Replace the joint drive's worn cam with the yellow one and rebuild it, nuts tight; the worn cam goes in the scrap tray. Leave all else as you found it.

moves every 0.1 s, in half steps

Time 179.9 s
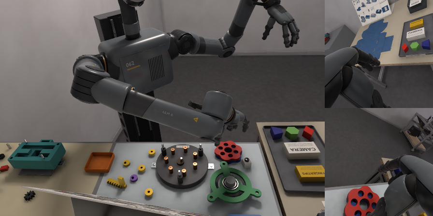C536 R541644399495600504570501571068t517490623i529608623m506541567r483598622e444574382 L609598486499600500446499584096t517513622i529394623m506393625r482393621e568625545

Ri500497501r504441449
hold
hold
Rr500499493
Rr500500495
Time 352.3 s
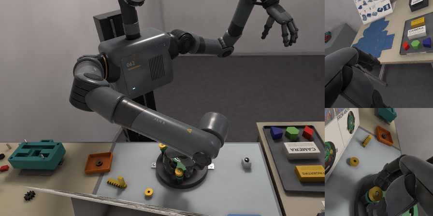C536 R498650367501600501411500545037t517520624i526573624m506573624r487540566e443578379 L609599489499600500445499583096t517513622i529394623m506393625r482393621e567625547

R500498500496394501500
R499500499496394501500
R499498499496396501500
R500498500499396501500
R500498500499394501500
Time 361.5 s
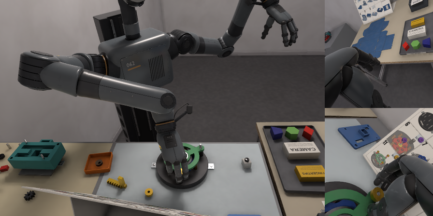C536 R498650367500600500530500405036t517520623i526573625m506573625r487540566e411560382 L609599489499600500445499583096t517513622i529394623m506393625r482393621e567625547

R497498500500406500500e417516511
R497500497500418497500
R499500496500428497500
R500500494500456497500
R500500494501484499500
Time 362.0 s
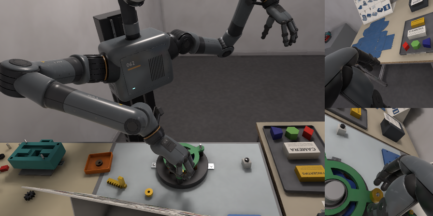C536 R498649367500600499585500448036t517520623i526573625m506573625r487540566e396565384 L609599489499600500445499583096t517513622i529394623m506393625r482393621e567625547

hold
R500500500
hold
hold
Rt500505500i500495500m500495500
R500502500500502500500t500510500
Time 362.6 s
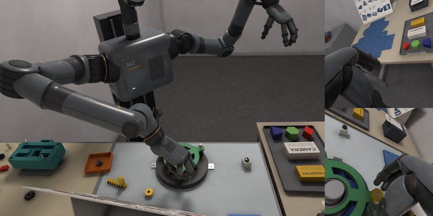C536 R498649367500600500586500449034t517521623i526572625m506572625r487540566e396566384 L609599489499600500445499583096t517513622i529394623m506393625r482393621e567625547

R500502500500506500500t500505500i500495500m500494500
R500502500500510500500t500504500i500495500m500494500
R500502500500520500500t500498500i500495500e514486501
R501500501501536501500t501509498i500495499m500496498r500500499
R500500503501562501500t503525492i499489496m500490495r500500497e534496490
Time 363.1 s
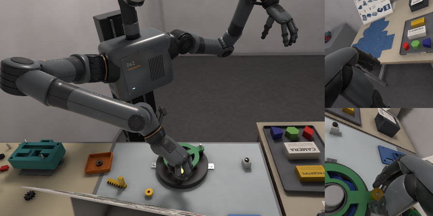C536 R498650367500600501576501435021t517527623i525565625m506565625r487540566e399563384 L609599489499600500445499583096t517513622i529394623m506393625r482393621e567625547

R500500503500586500500t504536485i499483494m500484492
R501500501500600500500t504532487i499484494r500500497
R501500501500606500500i499483494m500483493r500500497
R500500500501606501500t504528489i499484495m500484494e601498491
R500500500501606501500t504525491i499486496m500486495r500500497
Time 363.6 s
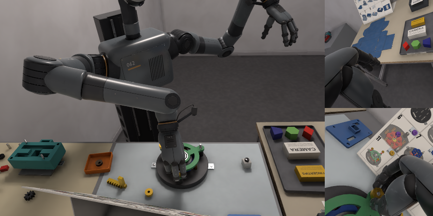C536 R498650366501600501497501400017t516531623i525564624m506564624r487540561e418563381 L609599489499600500445499583096t517513622i529394623m506393625r482393621e567625547

R500500503501606501500t503522493i499489497m500489496e595508502
R500502503501606501500t502518494i499491497m500491496r500501497
R500502503501604501500t502514496i499492498m500493497
R497502503503606500500t501512497i499493498m500494498r500501498
R497502503501606499500t501511497r500501498e543534499
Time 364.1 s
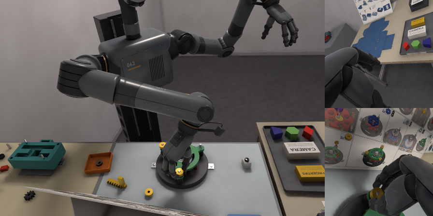C536 R498650366500600500415500448018t518530623i525565625m506564624r487541558e438569381 L609599489499600500445499583096t517513622i529394623m506393625r482393621e567625547

R497502503501606499500m500493497
R498502504503606500500t500513496r500501499e523532498
R498502504503606500500
R500500503501604499500t500517495i499491498m500493498
R498500504503604497500t500519494i499490497m500492497
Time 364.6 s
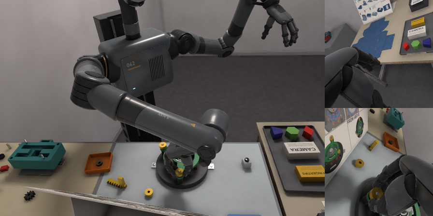C536 R498650366499600499409500542018t518529623i525565625m506563624r486543556e443578380 L609599488499600500445499583096t517513622i529394623m506393625r482393621e567625547

R498502504503606497500t500520494
R500502503501606499500t500519494m500493497
R500500503500606497500t501518494i499492497
R500500503502606496500e420502487
R501500501502606496500i499493498m500494498
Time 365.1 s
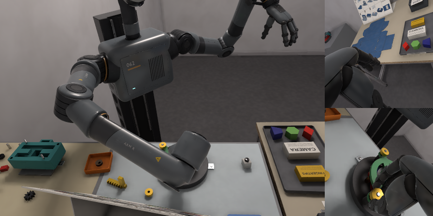C536 R498650366499600499485501599018t516528623i525563624m506563624r486543556e429583375 L609599488499600500445499583096t517513622i529394623m506393625r482393621e567625547

R500500500502608496500t502520494i499492498m500493498
R500500500502608496500t502522493i499491497m500492497
R500500500503606497500
R501500499501606499500t502520493i499491497e411472522
R500498497500604497500t502520494m500492497
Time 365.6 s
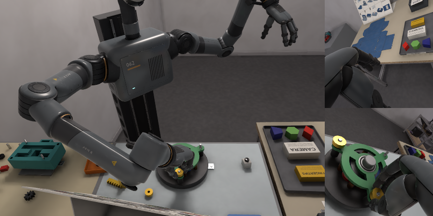C536 R498650367499600500574501567018t516529623i525564624m506563624r486543556e404579377 L609599489499600500445499583096t517513622i529394623m506393625r482393621e567625547

R500498497500604497500
R500498497500600497500
R501496499502566496500
R503496497502526496500
R502498496
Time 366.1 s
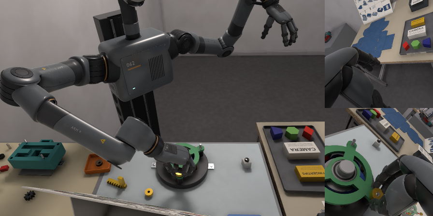C536 R498650367500600500600500505018t516529623i525564624m506564625r486543556e394571383 L609599489499600500445499583096t517513622i529394623m506393625r482393621e567625547

Rt502518494i499491498m500492497
Rt502515495i499492498m500493497
Rt501506498i500497499m500497499
R500496497499498501500t500499500i500500499m500501500
R500496497499496501500i500501500
R501496499500492500500t499499500i500501500m500502500
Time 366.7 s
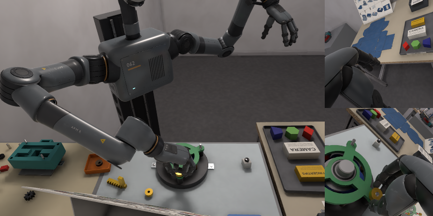C536 R498650367500600500600500506022t517527623i525566624m506565625r486543556e394571383 L609599489499600500445499583096t517513622i529394623m506393625r482393621e567625547

R501498499500480500500t500498500i500502500m500502500
R500502500500468500500t500496500i500504500m500505500
R500502500500442503500t500493500i501507500m500507500r500499505
R500502500500414503500t500495500i500505500r500497506
R501502499499398501500r500498507e568528473
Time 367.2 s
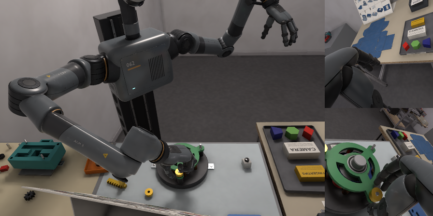C536 R498650367500600500583500556035t516521623i526573624m506572625r487541561e399577379 L609599489499600500445499583096t517513622i529394623m506393625r482393621e567625547

R503502500500394500500r500499505
R503500503499394501500r500500504
R501500504500394503500
R500500503498394504500r500500502
R501500501497394503500
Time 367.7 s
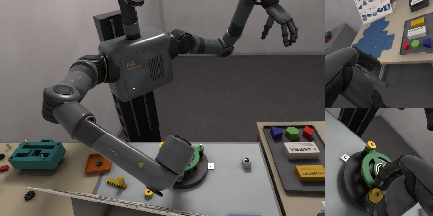C536 R498650367501600500498500600036t516520623i526573624m506573625r487540566e423583375 L609599489499600500445499583096t517513622i529394623m506393625r482393621e567625547

R501500501497394503500
R499500501497396503500
R499500501497396503500e567478517
R500500500497394503500
R500498500497392503500
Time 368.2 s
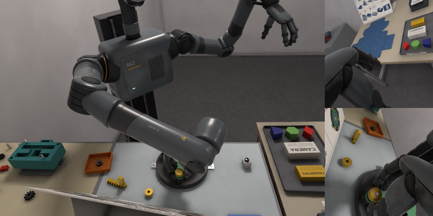C536 R498650367501600501416500554036t516520623i526573624m506573625r487540567e441580378 L609599489499600500445499583096t517513622i529394623m506393625r482393621e567625547

R500498500496394501500
R500498500496394501500
R497498500496394501500
R499500499496394501500
R500498500497394500500
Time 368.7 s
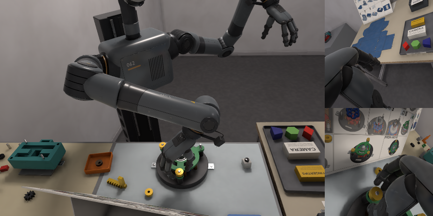C536 R498650367500600500409500459036t516520623i526573624m506573625r487540567e441570381 L609599489499600500445499583096t517513622i529394623m506393625r482393621e567625547

R500498500499396501500e462456506
R500498500499396501500
R499498501499396501500
R499498501497396500500
R497500500499396499500
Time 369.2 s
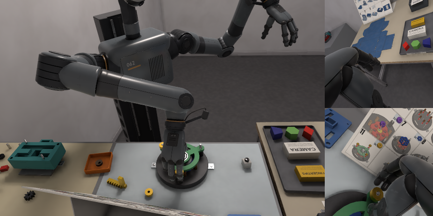C536 R498650367500600500474500403036t516520623i526573624m506573625r487540567e426561381 L609599489499600500445499583096t517513622i529394623m506393625r482393621e567625547

R497500500500396500500e408492506
R499498499500396500500
R499498499499396499500
R499500499499406499500
R497500497500418500500
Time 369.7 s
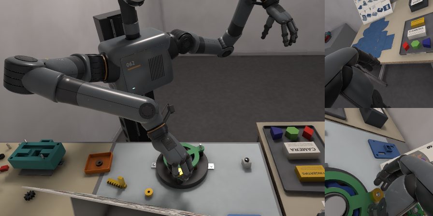C536 R498650367499600499570500428036t516520623i526573624m506573625r487540567e402563383 L609599489499600500445499583096t517513622i529394623m506393625r482393621e567625547

R499500496501430499500
R500500494500458497500
hold
hold
hold
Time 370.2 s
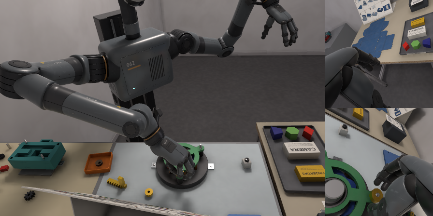C536 R498650367500600499586500449036t516520623i526573624m506573625r487540567e396566384 L609599489499600500445499583096t517513622i529394623m506393625r482393621e567625547

Rt501505500i500496500m500495500
Rt501510500i499490500
R501498499500506500500t500504500m500494500
R500498500500512500500t500503500i500496500m500494500e510488502
R501500501501522501500t500506499i500498500m500497499
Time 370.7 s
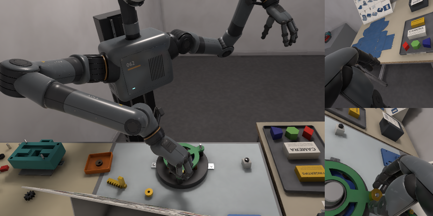C536 R498650367500600500582500443023t517526624i525565625m506565625r487540567e396565384 L609599489499600500445499583096t517513622i529394623m506393625r482393621e567625547

R500502503501534501500t502523493i499491497m500491496r500500497
R500500503503560500500t503525491i499489496m500490495e530498491
R501500501501584499500t504525491i499488496m500489495r500500497
R501500499500600500500t505525490i499486495m500488494r500500497
R503500500500606503500t505528489i499485495m500487494r500500497
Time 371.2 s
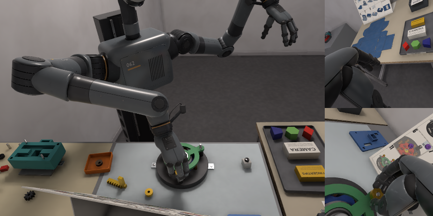C536 R498650367500600501527501404018t516530623i525565624m506564623r487540562e408563382 L609599489499600500445499583096t517513622i529394623m506393625r482393621e567625547

R501500501501608501500t505529488i499484494m500486494r500500497
R500500500500608500500t505528489i499485495m500487495r500500497
R499500501501608501500t505526490i499486495m500488495e596508501
R499500501501608501500t505524491i499487496m500489496r500501497
R500500503501606501500t505522492i499488496m500490496e571524503
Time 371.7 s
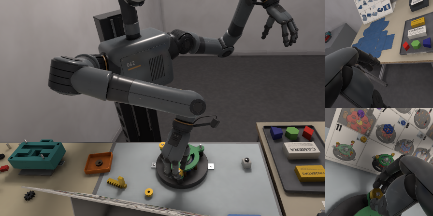C536 R498650366500600500433500426018t516530623i525565624m506565624r487541558e433565381 L609599489499600500445499583096t517513622i529394623m506393625r482393621e567625547

R500500503501606501500t505521492
R500500503501606499500t504520493i499488496m500491496r500501499
R499502501501606499500e533532500
R499502501501606499500t502521493i499487496r500502499
R500500503501606499500t502522492i499487496m500491497
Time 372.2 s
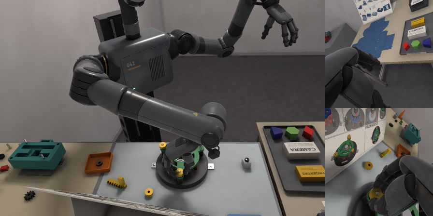C536 R498650366500600500401500516018t518530623i525565624m506564623r486543556e444574381 L609599488499600500445499583096t517513622i529394623m506393625r482393621e567625547

R500500503501606499500t502523491
R498500504501606499500
R498500504501606499500
R500500503500606497500e445512485
R500500503500606497500
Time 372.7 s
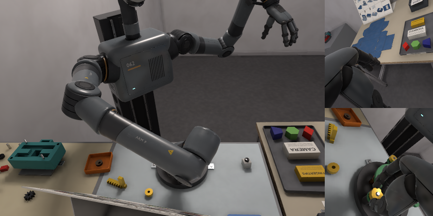C536 R498650366499600499460500591018t517530623i525564624m506563624r486543556e437582377 L609599488499600500445499583096t517513622i529394623m506393625r482393621e567625547

R500500503500608497500
R501500501502606496500
R501500501502604496500
R503498500501570499500t505523492i499489496
R503498500501530499500
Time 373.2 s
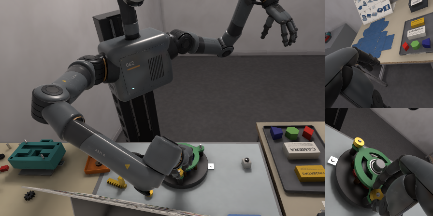C536 R497650367499600500538500593017t513530622i525563624m506564624r486543556e416582375 L608598489499600500445499583096t517513622i529394623m506393625r482393621e567625547

Rt508522493i499490497
hold
Rt507519494i499492497m500493497
Rt503508498i500496499m500497499
Rt499500500i500500499m500501500
Rt499499500i500501500
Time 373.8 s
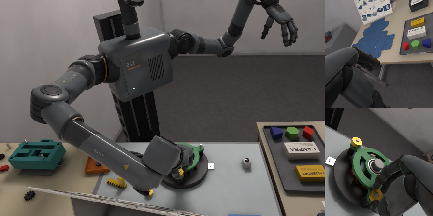C536 R498650367500600501539499592020t514528623i525564624m506564624r486543556e415582375 L609598489499600500445499583096t517513622i529394623m506393625r482393621e567625547

Rt500499500i500502500m500502500
Rt500499499i500502500m500503500
Rt500496499i500504500m500505500
Rt502494500i501507500m500506500r500499504
Rt503495501i501506501m500505501r500497506
